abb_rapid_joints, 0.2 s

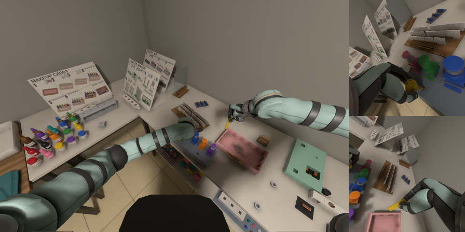R joints 56 81 -59 123 75 -68 73, 460 -268 252, 0 0 -100, 98 18 0, 0, tips 13 31 104, 14 44 106, 5 37 54. L joints 50 6 -57 80 53 -118 130, 464 -32 93, -10 -7 -99, -91 -41 12, 28, tips 12 -18 105, 20 -59 105, 5 -59 106. Torso joints 342. Base. Head 0 45. Camera 95 -2 672, 68 0 -74, 0 -100 0
T_ROB_R: MoveAbsJ [56.2,81.2,-59.0,122.5,75.2,-67.6,73.0], vmax, fine, tool0;
T_ROB_R: g_MoveTo 0.0;
T_ROB_R: Set_thumb [13.1,31.4,104.4];
T_ROB_R: Set_index [13.8,43.8,105.7];
T_ROB_R: Set_middle [5.3,37.4,54.4];
T_ROB_L: MoveAbsJ [50.0,6.5,-57.1,80.1,53.0,-118.3,130.1], vmax, fine, tool0;
T_ROB_L: g_MoveTo 28.0;
T_ROB_L: Set_thumb [12.3,-18.3,104.7];
T_ROB_L: Set_index [19.8,-59.0,105.5];
T_ROB_L: Set_middle [5.3,-58.8,105.7];
Set_torso [341.7];
Set_base [0.0,0.0,0.0];
Set_head [0.1,45.0];

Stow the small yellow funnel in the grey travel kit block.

T_ROB_R: MoveAbsJ [56.2,81.2,-59.0,122.5,75.2,-67.6,73.1], vmax, fine, tool0;
T_ROB_R: Set_thumb [14.6,39.3,101.7];
T_ROB_R: Set_index [15.4,36.1,102.8];
T_ROB_R: Set_middle [5.3,37.5,54.5];
T_ROB_L: MoveAbsJ [49.8,6.6,-57.3,79.9,52.7,-117.7,129.8], vmax, fine, tool0;
T_ROB_L: g_MoveTo 13.3;
T_ROB_L: Set_thumb [12.8,-26.1,103.2];
T_ROB_L: Set_index [20.0,-56.3,104.5];
T_ROB_L: Set_middle [5.3,-54.3,104.4];
Set_base [0.1,0.1,0.0];
